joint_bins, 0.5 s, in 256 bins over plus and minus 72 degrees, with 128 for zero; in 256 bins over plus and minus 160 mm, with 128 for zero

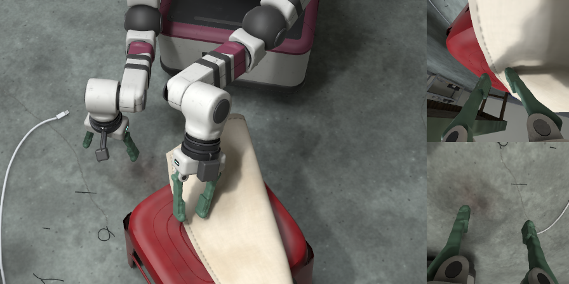R joints 31 0 77 -3 -105 13, 494 -228 139, 4 -8 -100, -8 -99 7, 100. L joints 66 -15 44 -13 -71 -112, 678 11 318, 61 -5 -79, -47 78 -41, 29. Torso joints 97. Camera 1052 140 1297, -47 -10 -88, -19 98 -1

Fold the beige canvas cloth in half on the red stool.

128 128 128 128 128 128 255 136 132 110 141 146 125 75 128
